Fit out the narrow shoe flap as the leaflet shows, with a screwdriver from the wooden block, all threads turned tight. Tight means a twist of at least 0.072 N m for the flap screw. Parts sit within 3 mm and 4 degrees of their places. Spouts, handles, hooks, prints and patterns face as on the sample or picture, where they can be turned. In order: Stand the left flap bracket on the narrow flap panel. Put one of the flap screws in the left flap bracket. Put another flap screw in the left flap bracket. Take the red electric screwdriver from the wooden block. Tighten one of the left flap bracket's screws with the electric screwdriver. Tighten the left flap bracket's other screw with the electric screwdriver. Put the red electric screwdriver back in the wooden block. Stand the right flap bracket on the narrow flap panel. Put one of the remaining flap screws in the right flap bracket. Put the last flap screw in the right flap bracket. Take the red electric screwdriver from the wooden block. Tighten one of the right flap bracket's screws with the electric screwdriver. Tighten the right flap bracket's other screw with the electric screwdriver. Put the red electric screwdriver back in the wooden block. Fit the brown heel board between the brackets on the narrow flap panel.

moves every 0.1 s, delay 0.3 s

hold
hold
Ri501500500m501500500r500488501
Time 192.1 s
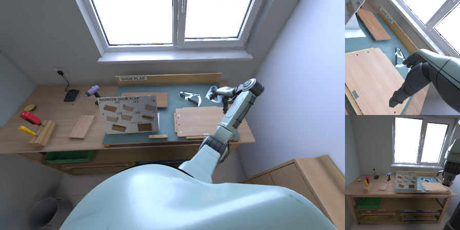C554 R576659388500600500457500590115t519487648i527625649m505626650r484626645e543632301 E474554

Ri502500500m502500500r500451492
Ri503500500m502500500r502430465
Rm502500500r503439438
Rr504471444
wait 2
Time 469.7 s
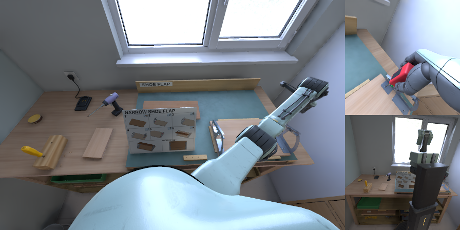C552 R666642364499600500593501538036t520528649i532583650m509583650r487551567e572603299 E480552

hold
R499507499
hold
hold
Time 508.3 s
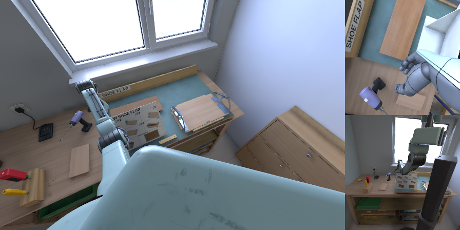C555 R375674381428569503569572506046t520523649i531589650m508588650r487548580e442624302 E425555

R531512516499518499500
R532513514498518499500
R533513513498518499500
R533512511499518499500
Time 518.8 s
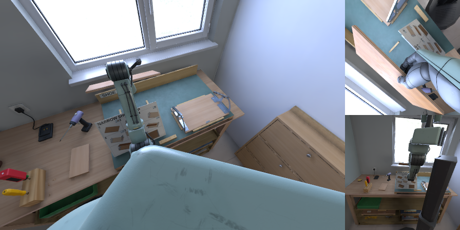C555 R434621394452532582523594476006t521550647i530577648m508574648r487552567e468639299 E425555

R500499499502500501500
R500499498
R501498498
hold
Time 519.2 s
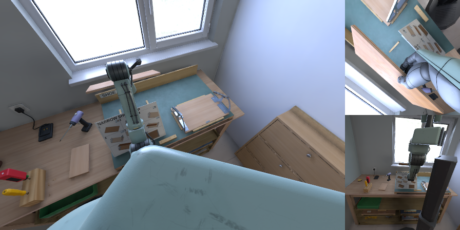C555 R434621394452531582522595477006t520550647i530577648m508574648r487552567e468640299 E425555

hold
R500499499
hold
B495500500
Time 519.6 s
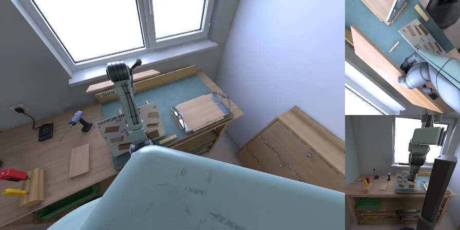C555 R434621394452531582522595477006t520550647i530577648m508574648r487552567e468640299 E425555

B486500500
B476500500
Rt498530484 B467500499
B459500498
B452500499
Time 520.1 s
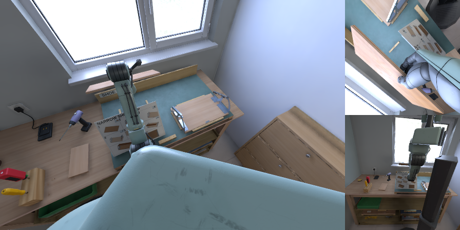C555 R435621394452531582523595477006t520550647i530577648m508574648r487552567e471640298 E425555

B447500499
B443500499
B442500500
B442500500
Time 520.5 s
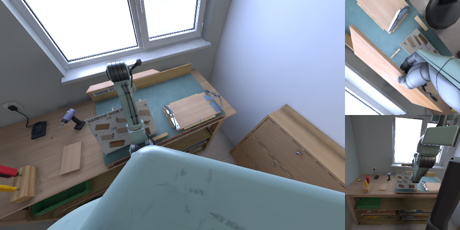C555 R434621394452531582522595477006t520550647i530577648m508574648r487552567e471640298 E425555

B443500500
B447500500
B452500500
B458500500
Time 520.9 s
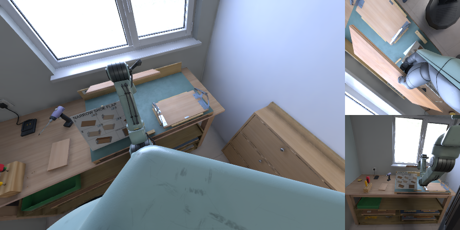C555 R434621394452531582522595477006t520550647i530577648m508574648r487552567e470640298 E425555

B466500500
B475500500
B484500500
hold
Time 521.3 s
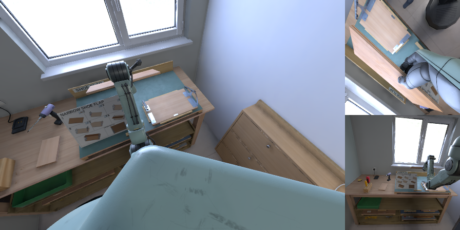C555 R434621394452531582522595477006t520550647i530577648m508574648r487552567e469640299 E425555

hold
hold
hold
hold
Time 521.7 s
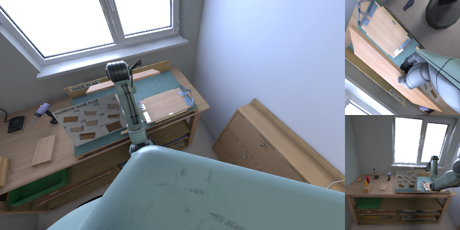C555 R434621394452531582522595477006t520550647i530577648m508574648r487552567e467640299 E425555

hold
hold
hold
hold
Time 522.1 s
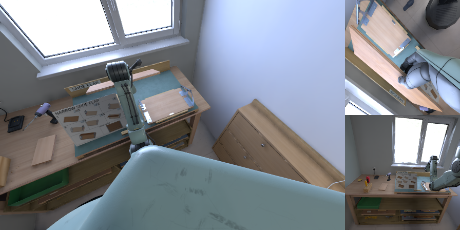C555 R434621394452531582522595477006t520550647i530577648m508574648r487552567e468640299 E425555

R508504501503499500500
R519510503504498500500t498531484i499491498m499486495
R528515503504498500500
R534517503
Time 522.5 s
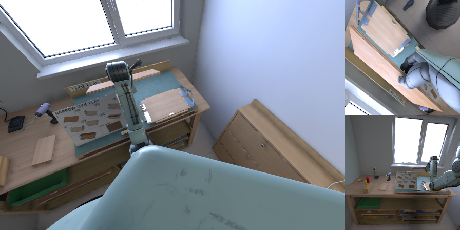C555 R435621394451531582522595478006t520550647i530577648m508574648r487552567e469641298 E425555

R536518502502499500500
R536517500501500499500
R537516499
R538516498500501500500
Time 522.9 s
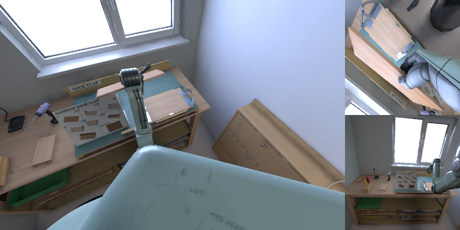C555 R447629396450528582524595482006t519550647i530577648m507574648r487552567e477646293 E425555

R538516497500501500500
R538515497500500499500
R537515497
R537516496
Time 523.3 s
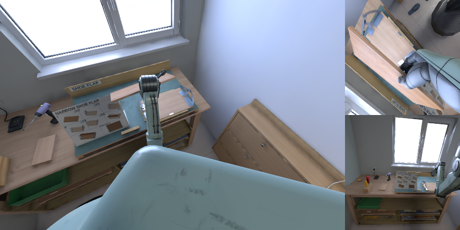C555 R464637396450529582525595481007t519550647i530577648m507574648r487552567e486650289 E425555

R537516495
R537515495501501499500
R538515495
R537516494
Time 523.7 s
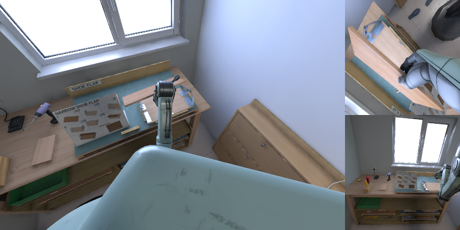C555 R481644394450530581526595480006t519550647i530577648m507574648r487552567e493653284 E425555

R535515495500501500500
R531514495500501499500
R524512495
R516508496
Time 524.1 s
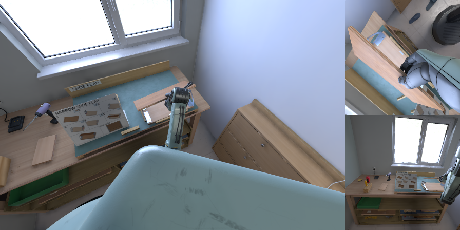C555 R497652392451531582526594480006t519550647i530577648m507574648r487552567e499654280 E425555

R507503498
R502500499
hold
hold
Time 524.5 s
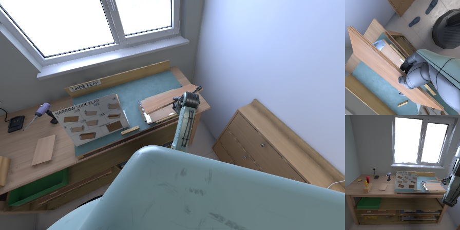C555 R507657391452532582527594480006t519550647i530577648m507574648r487552567e501655277 E425555

R500498499501500500500t498531484
hold
hold
hold
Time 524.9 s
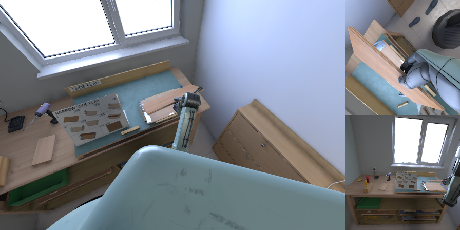C555 R507657391452532582528594480006t519550647i530577648m507574648r487552567e501655277 E425555

R499507501
R499515503501501501500
R499517502501502501500
R500514501502502501500
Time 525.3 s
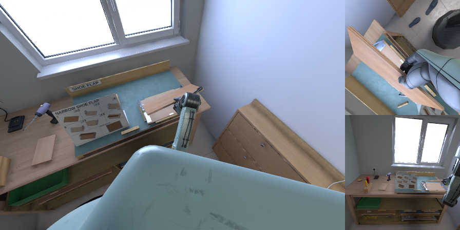C555 R507658391452532582528594480006t519550647i530577648m507574648r487552567e501655277 E425555

R500508500
hold
hold
hold
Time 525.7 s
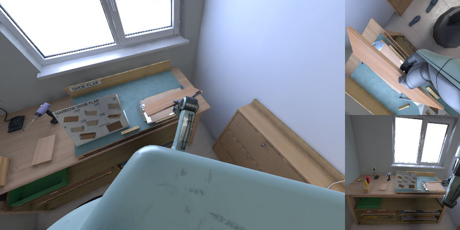C555 R507665392453531583526594480007t518550647i530577648m507575648r487552567e500657274 E425555

hold
hold
hold
R501501499501501501500
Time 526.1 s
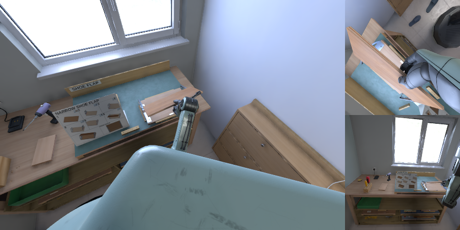C555 R507665392454531583526594480007t518550647i530577648m507575648r487552567e500657274 E425555

R501504499501501502500
R500505498
R499504497
R498502496
R498500497
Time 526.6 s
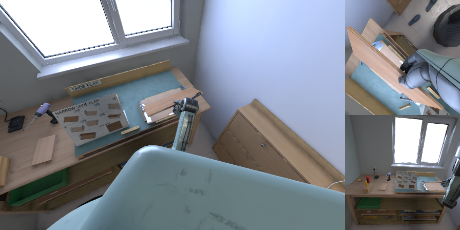C555 R507666392454530583525595480006t518550647i530577648m507575648r487552567e500657273 E425555

R497499498
R497499498
R499501498500500501500
R500502498500501502500
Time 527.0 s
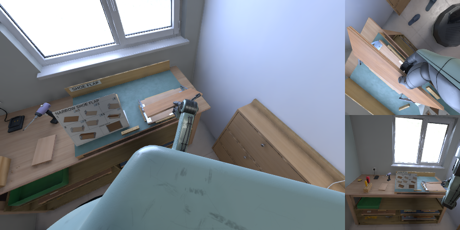C555 R506667391454530584525595480006t518550647i530577648m507574648r487552567e499658272 E425555

R500502498500501502500
R501501498499501502500
R501501499498501502500
R501501500498501501500
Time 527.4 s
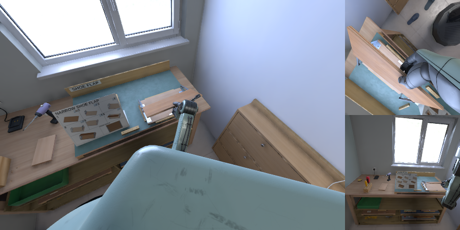C555 R506668390454530584523595479006t518550647i530577648m507575648r487552567e499658272 E425555

R501500500498500500500
R501500500498500500500
hold
hold
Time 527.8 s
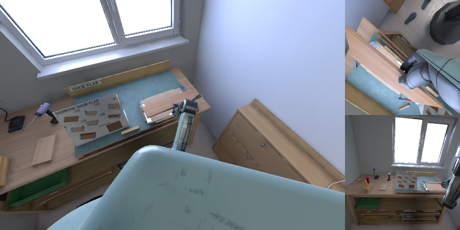C555 R506669390455533583521594475006t518550647i530577648m507575648r487552567e499657273 E425555

R500499500
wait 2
R500496500503500500500
R500493500505499500500
R500491501505499499500
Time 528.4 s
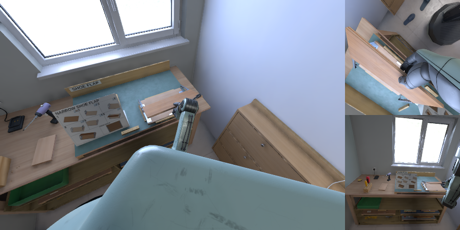C555 R506669390455534583521594473006t518551647i530577648m507575648r487552567e500657274 E425555

R501490501503499499500
R501490502502499499500
R502492502502499498500
hold
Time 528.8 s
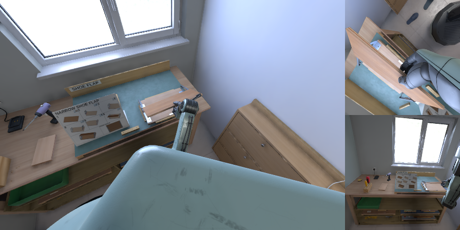C555 R506666391454530583523595478007t518550647i530577648m507575648r487552567e500657273 E425555

hold
hold
hold
hold
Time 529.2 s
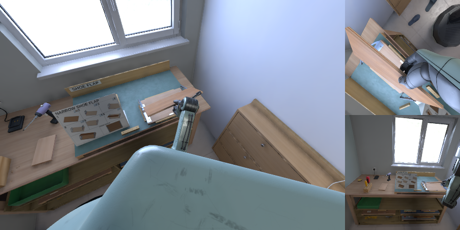C555 R507665392454530583525595479007t517550647i530577648m507575648r487552567e500657274 E425555

hold
hold
R500501499502501502500
R501504499502501503500
R501505498
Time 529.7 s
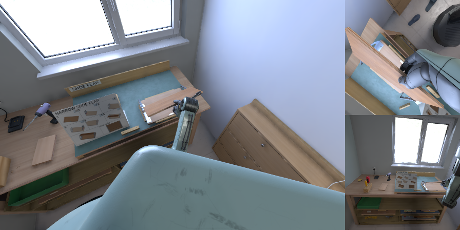C555 R507665392454530583525595479007t517550647i530577648m507575648r487552567e500657274 E425555

R500504497501500501500
R499502497
R497500497
R496499497
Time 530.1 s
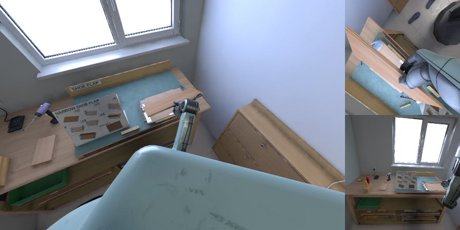C555 R507667392454528584522596480007t517550647i530577648m507575648r487552567e500657272 E425555

R496499497
R498500498500500501500
R500502498500501502500
R500502498500501502500
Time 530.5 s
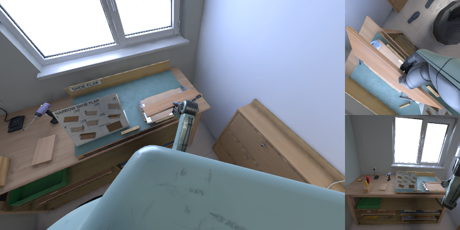C555 R505667391454528584522596480007t517550647i530577648m507575648r487552567e499658271 E425555

R500502498499501502500t501530484i499490497m500484494
R501501498498501501500
R501500499498500501500
R502500499498500501500
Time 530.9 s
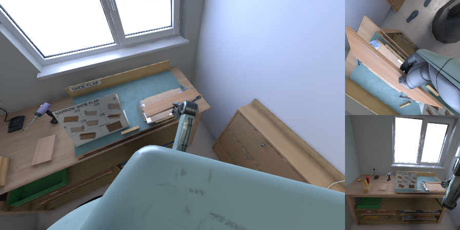C555 R505669390454528584519596478007t517551647i530577648m507575649r487552567e499658271 E425555

R503499500498500500500
hold
hold
hold
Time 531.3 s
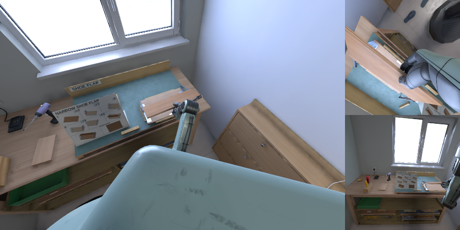C555 R506669390454531583519595474006t518551647i530578649m508576649r487552567e500657273 E425555

hold
hold
R500499499500501500500
R500499499498501499500
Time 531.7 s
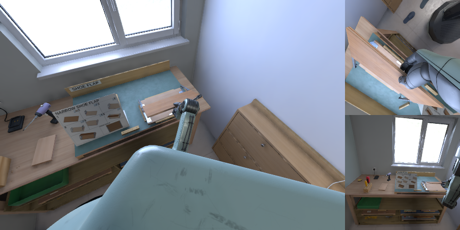C555 R506669390454532583519595474006t518551647i530577648m508576649r487552567e500657274 E425555

hold
R500499499498500499500
R500499499498500499500
R501498499498501500500
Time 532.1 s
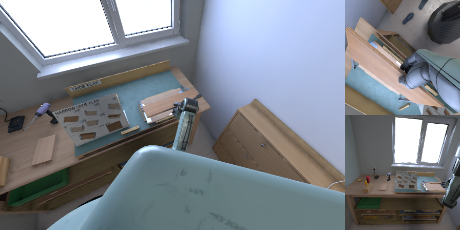C555 R506669390455534583519594472006t518551647i530577649m508576649r487552567e500657274 E425555

hold
R500499498500500500500
R500499498
Rt502528485i499489496m499482492
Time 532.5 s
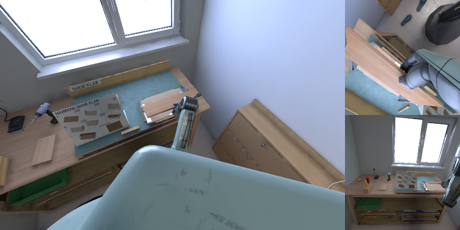C555 R506669390456537582520593468006t518552646i530578649m508576649r487552567e500656276 E425555

hold
hold
R501499499502500500500
R500498500503500501500
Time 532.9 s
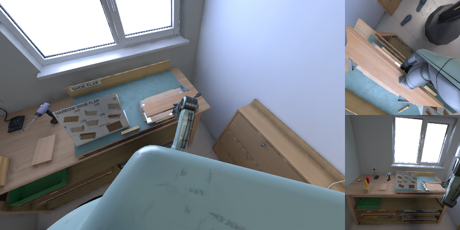C555 R506669390456537582520593469006t518552646i530578648m507576649r487552567e500656276 E425555

R500498500503500502500
R500498500503500501500
hold
R500499500502500501500
